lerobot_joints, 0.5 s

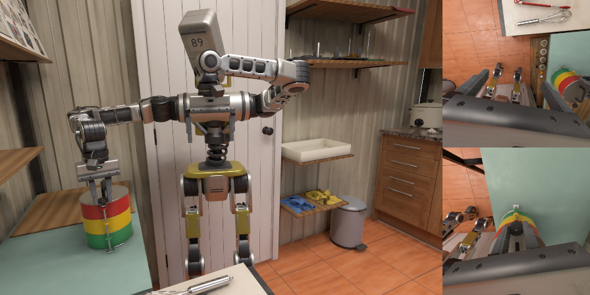R joints 68 77 -71 111 84 -89 5, 386 -368 185, 0 0 -100, 47 -88 0, 27. L joints 111 8 -87 85 -70 97 -101, 403 -31 364, 0 0 -100, 0 -100 0, 110. Torso joints 472. Base. Camera 1109 -59 503, -97 8 -23, 9 100 -3
{"right_j1.pos": 68.0, "right_j2.pos": 76.7, "right_j3.pos": -71.1, "right_j4.pos": 110.6, "right_j5.pos": 84.2, "right_j6.pos": -89.2, "right_j7.pos": 5.1, "right_grip.pos": 25, "left_j1.pos": 110.5, "left_j2.pos": 8.1, "left_j3.pos": -87.4, "left_j4.pos": 85.1, "left_j5.pos": -70.1, "left_j6.pos": 97.0, "left_j7.pos": -101.3, "left_grip.pos": 100, "t1.pos": 472.1, "forward.pos": 0.0, "left.pos": 0.0, "turn_left.pos": 0.0}

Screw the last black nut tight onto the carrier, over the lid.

{"right_j1.pos": 67.7, "right_j2.pos": 76.6, "right_j3.pos": -70.9, "right_j4.pos": 110.6, "right_j5.pos": 84.3, "right_j6.pos": -89.6, "right_j7.pos": 67.0, "right_grip.pos": 22, "left_j1.pos": 110.6, "left_j2.pos": 8.1, "left_j3.pos": -87.3, "left_j4.pos": 85.1, "left_j5.pos": -70.0, "left_j6.pos": 97.0, "left_j7.pos": -101.3, "left_grip.pos": 100, "t1.pos": 471.5, "forward.pos": -0.1, "left.pos": 0.0, "turn_left.pos": 0.0}
